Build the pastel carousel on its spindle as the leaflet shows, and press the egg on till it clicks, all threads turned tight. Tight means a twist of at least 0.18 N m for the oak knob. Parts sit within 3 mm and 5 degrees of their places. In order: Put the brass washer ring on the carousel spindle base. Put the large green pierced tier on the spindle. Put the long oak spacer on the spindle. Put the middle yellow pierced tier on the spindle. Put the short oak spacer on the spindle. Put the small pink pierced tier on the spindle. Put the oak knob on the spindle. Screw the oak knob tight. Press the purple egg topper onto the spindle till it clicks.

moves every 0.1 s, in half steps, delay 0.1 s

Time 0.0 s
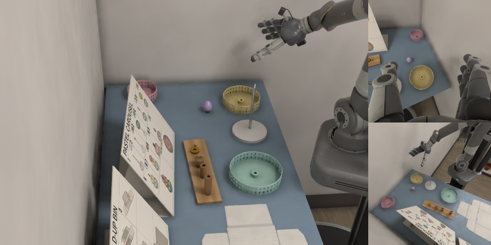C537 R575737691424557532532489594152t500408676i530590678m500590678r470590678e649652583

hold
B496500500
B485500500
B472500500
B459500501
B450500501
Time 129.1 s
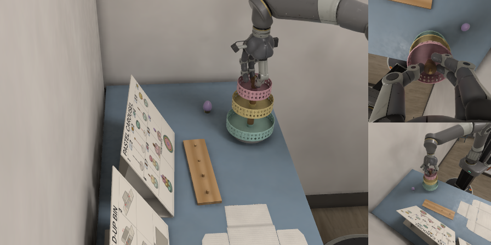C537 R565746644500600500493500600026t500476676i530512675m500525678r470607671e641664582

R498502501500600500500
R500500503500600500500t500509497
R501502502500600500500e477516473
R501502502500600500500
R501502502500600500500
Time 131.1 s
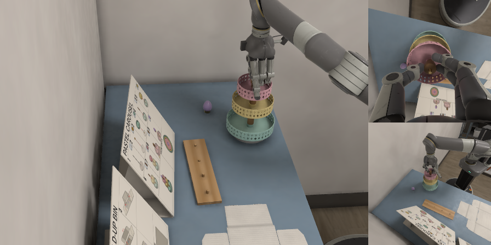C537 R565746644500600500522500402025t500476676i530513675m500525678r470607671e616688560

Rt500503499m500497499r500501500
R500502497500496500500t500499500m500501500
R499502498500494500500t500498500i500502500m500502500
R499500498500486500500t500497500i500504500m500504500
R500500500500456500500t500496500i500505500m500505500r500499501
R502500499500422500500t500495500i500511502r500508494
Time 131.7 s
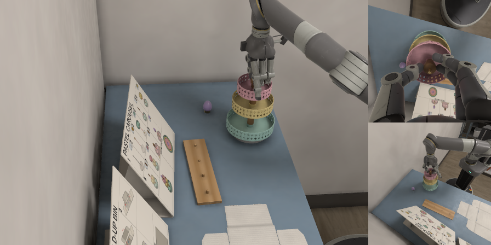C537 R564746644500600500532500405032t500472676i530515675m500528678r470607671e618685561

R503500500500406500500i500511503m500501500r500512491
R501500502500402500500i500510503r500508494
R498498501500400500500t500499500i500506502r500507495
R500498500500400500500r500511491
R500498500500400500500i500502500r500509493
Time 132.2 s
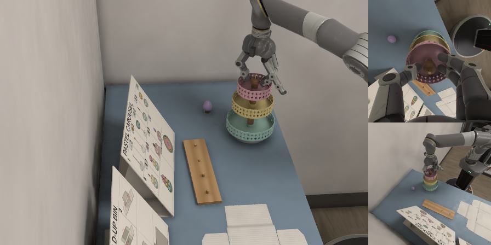C537 R564746644500600500595500469038t500468676i530528678m500530678r470616665e628674569

R499500498500400500500r500505495
R500500500500400500500i500501500r500503497
R502500499500400500500
R500498500500400500500
R500498500498400501500r500501499
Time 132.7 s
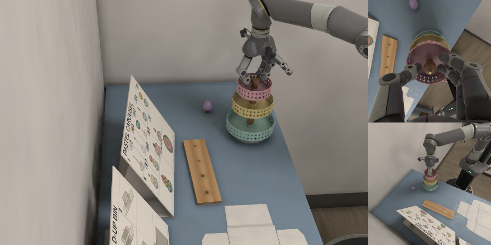C537 R564746644500600500579499562038t500468676i530529678m500530678r470624658e636667577

R500500500498400501500
R503500500500400500500
R502500499500400500500
R500500500500400500500
R500500500500400500500e511494514
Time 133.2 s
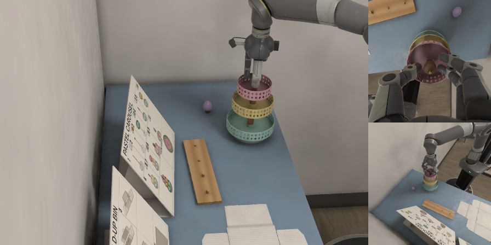C537 R564746644500600500493500600038t500468676i530529678m500530678r470624657e642664584

R500498500500400500500
R500498500500400500500
R501500502500400500500
R501500502500400500500
R500500500500400500500
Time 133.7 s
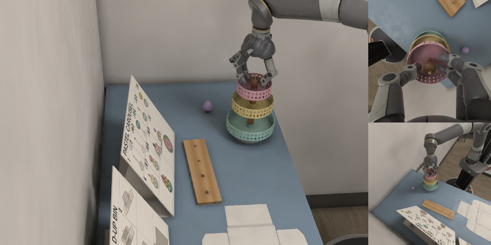C537 R565746644500600500413500550038t500468676i530529678m500530678r470624657e645662588

R500500500500400500500
R500500500500400500500
R500500500500400500500
R500500500500400500500
R500500500500400500500
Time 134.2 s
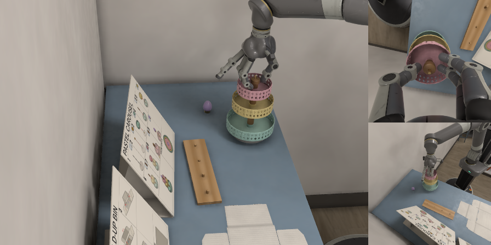C537 R565746644500600500415500447038t500468676i530529678m500530678r470624657e648662592

R500500500500408500500t500504500i500496500m500495500e502500506
R500498500500444500500t500505500i500495500m500494500
Rt500505500
R501500502500502500500t500505500i500495500m500494500
R501500502500514500500t500500499i500495500
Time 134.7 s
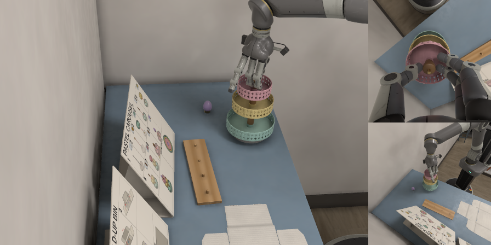C537 R565746644499600500446500416029t500472676i530525678m500525678r470624657e648661593

R500500500500548500500t500509497i500494498m500492497r500497503
R500500500500584500500t500518493i500488495m500485494r500493506
R500500500500598500500t500524491i500485494m500481492r500493506
R500500500500600500500t500521492i500489496r500492506
R499500498500600500500t500521492i500494498m500479492r500492506
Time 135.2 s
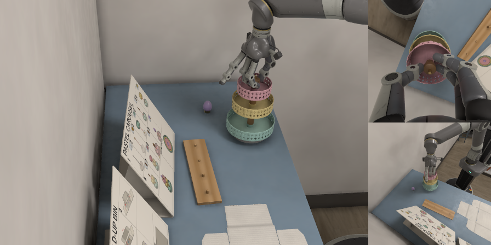C537 R565746644500600500406500466025t500476675i530510673m500525678r470618662e647662591

R497500500500600500500t500518493i500499500m500479493r500492506
R497500500500600500500t500516494i500501501m500481494r500492505
R497500500500600500500t500514495i500503502m500483495r500492505
R497500500500600500500t500513496i500503502r500492505e483506481
R498500501500600500500t500512496i500503501r500492505
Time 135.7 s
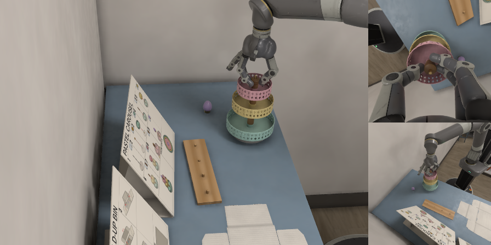C537 R565746644500600500419500558025t500476675i530509674m500525678r470607670e644663586

R498500501500600500500i500503501m500484495r500492504
R498500501500600500500t500511496
R498500501500600500500t500510497i500502501m500485496
R498500501500600500500r500496501
R498500501500600500500
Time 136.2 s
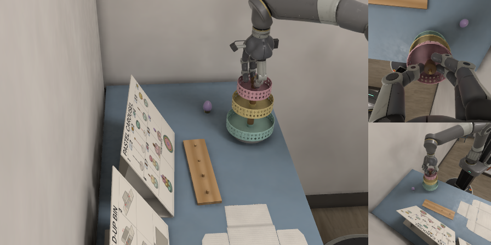C537 R564746644500600500512500599026t500476675i530513675m500525679r470597675e640664582

R500500500500600500500i500501500r500498501e481512475
R501500502500600500500
R500500500500600500500t500509497i500502500m500486495
R500500500500600500500
R500500500500600500500
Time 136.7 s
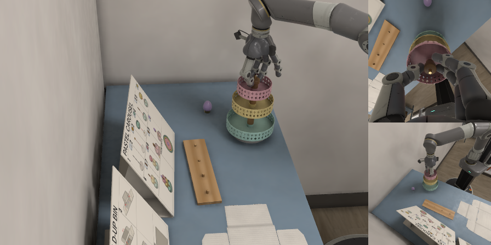C537 R564746644500600500584500554026t500476675i530514675m500525679r470595676e634668575

R500500500500600500500t500510497e471524469
R502500499500600500500i500499500m500485495
R502500499500600500500t500511496
R502500499500600500500i500498500m500484495
R502500499500600500500m500485495
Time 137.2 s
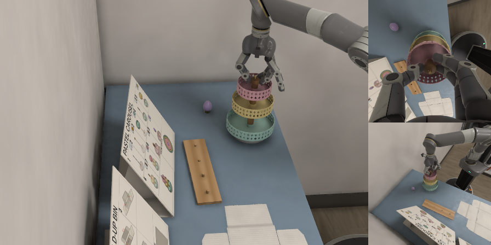C537 R564746644500600500592500460026t500475676i530514675m500524679r470595676e626676567

R501500502500600500500
R502502503500600500500
R505502504500594500500
R505502504500558500500t500509497i500501500m500487496
hold
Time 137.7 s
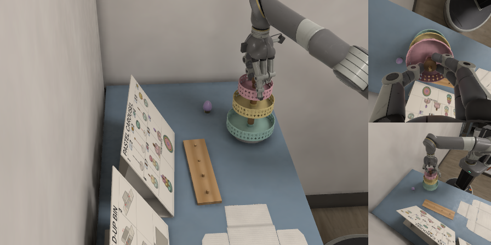C537 R564746644499600500526501403022t500477675i530513675m500522678r470595676e617686560

R504502502499502498500t500508498m500489497
Ri500499500
hold
R507502502m500490497
Rt500504499m500496499
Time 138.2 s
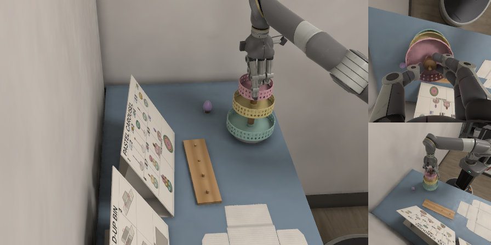C537 R564746644500600500523500403022t500477675i530514676m500522678r470595676e617686561

R505502504500498500500t500499500i500501500m500501500
R504502502500496500500t500498500i500502500m500502500
R506502501502492499500t500497500i500504500m500503500
R506502501502464499500t500497499i500505500m500503499
R503500500499428498500t500494499i500511501m500506499r500511494
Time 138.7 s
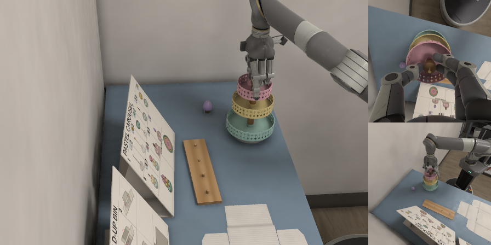C537 R564746644500600501529501404029t500473676i530516676m500526678r470595676e618685561

R501500502499408498500t500493500i500511502m500505500r500519489
R500500503500404500500i500510502r500520488
R499498498500404500500t500498501r500518488
R499498498500406500500r500513491
R500500497501432502500i500502500r500508493
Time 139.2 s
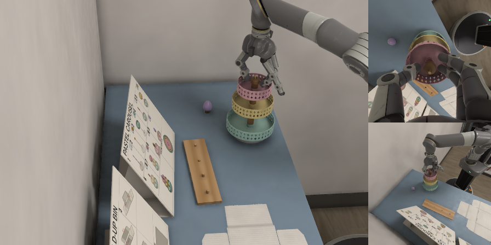C537 R564746644501600500592499462041t500466676i530529678m500530678r470618662e628674569

R500500493501468502500t500501500r500504496
R500498490500488500500r500502498
R499500488500492500500
R500500493500494500500r500501499
hold
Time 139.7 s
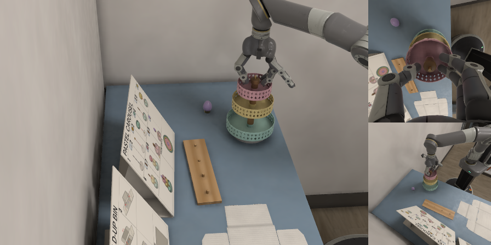C537 R564747642500600500599500488040t500467676i530530678m500531678r470624657e631672569

hold
Rt500505500i500496500m500495500
hold
Rt500505500i500496500m500495500
Rt500505500i500496500m500495500
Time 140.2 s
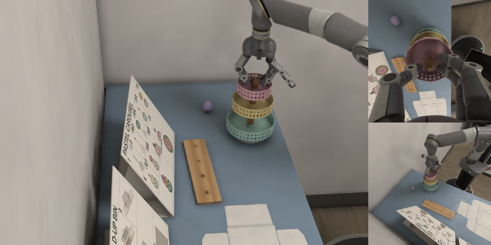C537 R564746642500600500599500488032t500471676i530527678m500526678r470624657e631672569

Rt500505500i500496500m500495500
Rt500505500i500496500m500495500
Rt500505500i500496500m500499500
Rt500499500i500496501
Rt500499500i500496501
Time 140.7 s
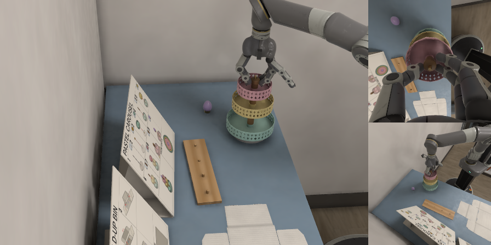C537 R564746642500600500599500488025t500475676i530521678m500524679r470624657e631672569

Ri500496500
Ri500494500
Ri500494500
Ri500495500
Ri500494500
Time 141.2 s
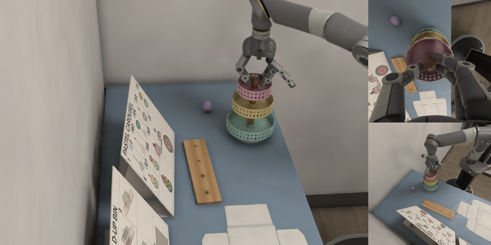C537 R564746642500600500599500488026t500474676i530514679m500524678r470624657e631672569

Rt500503499i500498499m500498499
Rt500512496i500492496m500491497r500498502
Rt500518493i500487494m500486495r500495505
Rt500519493i500486494m500485495r500493506
R500500500500506500500t500519493m500484495r500492506
R497498500500524500500t500521492i500486494m500482494r500492506
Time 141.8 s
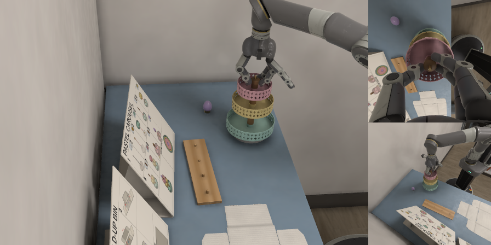C537 R564747642500600500599500487022t500477675i530511677m500522678r470619661e630672568

R497498500500540500500t500522490i500485493m500481493r500492506
R497498502500546500500t500517493i500489495m500485495r500492505
R497498502500548500500t500519492i500488494m500483494r500492505
R497498502501548502500t500521491i500486493m500481493r500492505
R498498501501548502500t500524489i500484492m500479492r500492505
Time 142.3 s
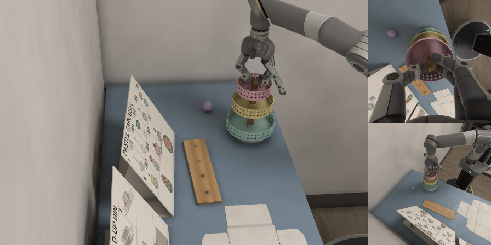C537 R563747642500600500587500451021t500478675i530510677m500522678r470607669e626676565

R498498501500548500500r500492505
R498498501500542500500i500484493r500492504
R500498500500524500500
R500498500
Rm500479492r500498501
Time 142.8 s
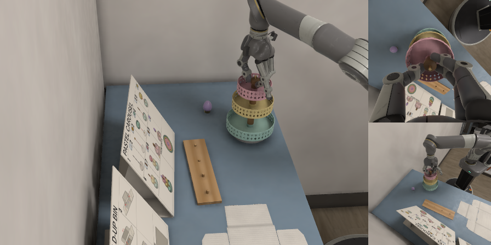C537 R563747643500600500567500425020t500478675i530510677m500522678r470596676e622680564

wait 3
R502498499
R502496499
hold
hold
Rt500516494i500490496m500486495
Rt500504499i500498499m500497499
Rt500499500i500501500m500501500
Rt500498500i500502500m500502500
Rt500497500i500504500m500503500
